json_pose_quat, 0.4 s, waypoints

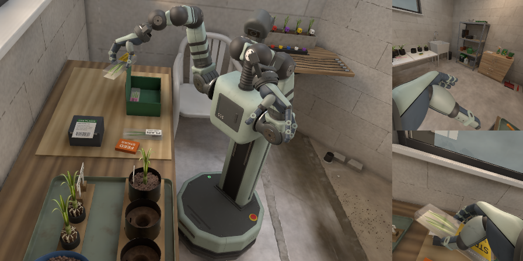R 518 -225 363, 44 30 -85, 55 -83 0, 41, tips 13 7 105, 17 61 105, 3 62 105, -11 60 102. L 468 382 461, 74 31 -60, 43 -90 6, 81, tips 13 10 103, 18 -89 104, 3 -89 105, -11 -90 102. Base. Camera 1030 679 903, -57 -54 -62, -75 65 13
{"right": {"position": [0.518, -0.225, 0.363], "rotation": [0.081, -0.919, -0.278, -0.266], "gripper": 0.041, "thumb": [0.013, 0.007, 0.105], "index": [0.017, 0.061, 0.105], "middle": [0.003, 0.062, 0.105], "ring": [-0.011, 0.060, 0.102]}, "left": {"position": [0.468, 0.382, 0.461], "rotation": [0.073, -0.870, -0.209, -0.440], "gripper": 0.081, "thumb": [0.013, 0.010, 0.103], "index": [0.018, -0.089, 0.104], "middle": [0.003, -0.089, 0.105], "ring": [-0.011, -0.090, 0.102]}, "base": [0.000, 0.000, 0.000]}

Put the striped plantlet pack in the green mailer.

{"right": {"position": [0.519, -0.226, 0.363], "gripper": 0.026, "thumb": [0.011, 0.017, 0.104], "index": [0.018, 0.055, 0.104], "middle": [0.004, 0.060, 0.104], "ring": [-0.010, 0.058, 0.101]}, "left": {"position": [0.469, 0.381, 0.461], "rotation": [0.073, -0.871, -0.209, -0.440]}, "base": [-0.067, -0.036, -0.224]}
